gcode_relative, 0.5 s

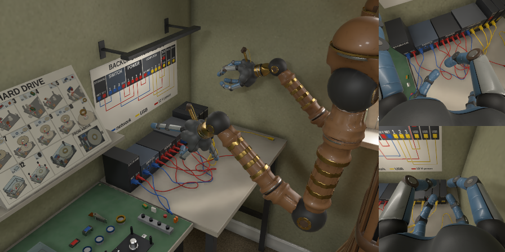R 731 -336 332, 93 -1 -36, -26 -70 -66, 43, tips 0 -32 179, 31 0 179, 0 31 179, -32 0 178. L 664 143 224, 68 -31 -67, 13 -84 53, 24, tips 0 22 163, 146 0 157, 0 -22 163, -146 0 157. Base. Camera -12 1209 1011, 45 -74 -49, -85 -52 0

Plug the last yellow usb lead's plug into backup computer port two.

T1 G91 G1 X0.0 Y0.0 Z0.0 A0.0 B0.0 C0.0 S42.8
T2 G91 G1 X-2.8 Y-8.2 Z-6.9 A0.8 B1.1 C-1.0 S24.4
